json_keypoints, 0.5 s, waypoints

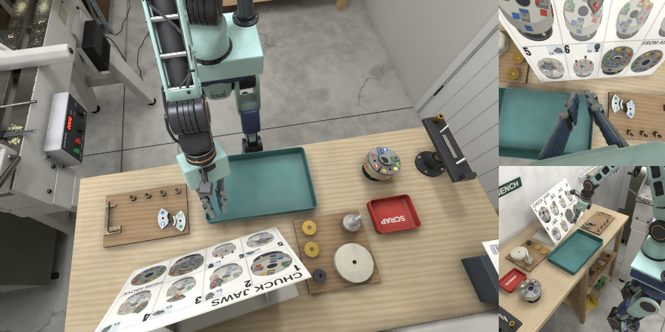R 547 -38 146, 36 1 -93, 30 -95 11, 17. Base. Camera 742 29 809, -41 5 -91, 16 99 -2
{"arm": {"points": [503.4, -39.2, 257.9, 540.9, -20.7, 143.9, 552.2, -55.9, 148.0]}, "base": [0.0, 0.0, 0.000]}

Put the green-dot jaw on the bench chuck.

{"arm": {"points": [547.3, -169.6, 212.9, 549.0, -152.8, 92.6, 549.2, -190.1, 93.2]}, "base": [-0.2, 0.0, 0.000]}
